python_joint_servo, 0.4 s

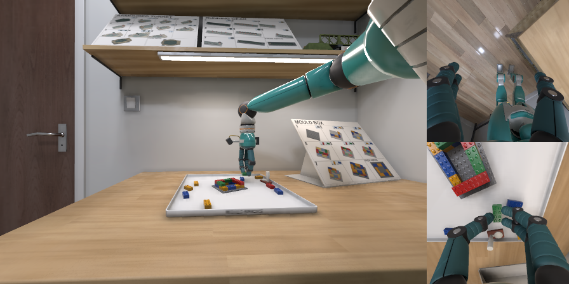R joints 89 108 -74 90 105 -77 43, 448 -552 49, 1 -1 -100, 78 -63 1, 12, tips 0 -15 145, 12 14 147, -12 13 146. L joints 138 69 -84 103 -63 95 -26, 470 156 219, 0 0 -100, 0 -100 0, 126, tips 0 75 145, 12 -74 147, -12 -74 147. Torso joints 384. Base. Head -46 0. Camera 158 -65 161, 70 -72 0, -72 -70 0
right.servo_j([1.553, 1.882, -1.299, 1.579, 1.838, -1.349, 0.756])
right.gripper.move(0.012)
right.move_thumb(0.000, -0.015, 0.145)
right.move_index(0.012, 0.014, 0.147)
right.move_middle(-0.012, 0.013, 0.146)
left.servo_j([2.405, 1.212, -1.474, 1.804, -1.104, 1.660, -0.451])
left.gripper.move(0.126)
left.move_thumb(0.000, 0.075, 0.145)
left.move_index(0.012, -0.074, 0.147)
left.move_middle(-0.012, -0.074, 0.147)
torso.move(0.384)
base.move(0.000, 0.000, 0.000)
head.move(-0.800, -0.001)

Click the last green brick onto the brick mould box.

right.servo_j([1.527, 1.889, -1.260, 1.640, 1.839, -1.346, 0.191])
right.gripper.move(0.000)
right.move_thumb(0.000, -0.009, 0.143)
right.move_index(0.012, 0.009, 0.145)
right.move_middle(-0.012, 0.009, 0.145)
head.move(-0.798, -0.001)
